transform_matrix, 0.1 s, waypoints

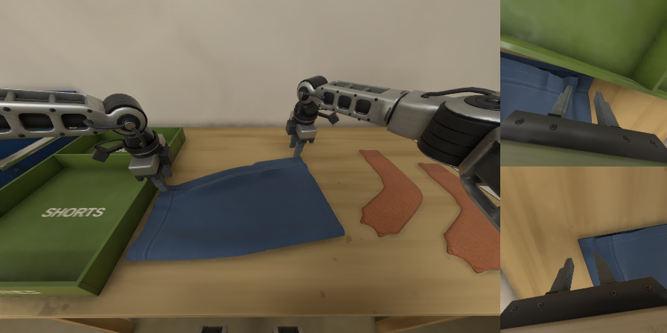R 616 -159 847, 15 2 -99, -98 -13 -15, 38. L 460 238 847, 15 2 -99, 98 13 15, 41. Base. Head 0 40. Camera 125 0 1181, 76 0 -65, 0 -100 0
right matrix: 0.127 -0.980 0.153 0.616 -0.992 -0.126 0.016 -0.159 0.004 -0.154 -0.988 0.847; gripper: 0.038
left matrix: -0.130 0.980 0.152 0.460 0.992 0.129 0.016 0.238 -0.004 0.153 -0.988 0.847; gripper: 0.041
base: 0.000 0.000 0.000
head: 0.000 0.702

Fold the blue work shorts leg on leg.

right matrix: 0.157 -0.980 0.121 0.588 -0.988 -0.156 0.016 -0.135 0.003 -0.122 -0.993 0.852
left matrix: -0.250 0.966 0.068 0.455 0.968 0.250 0.011 0.207 -0.007 0.069 -0.998 0.852
head: 0.007 0.717
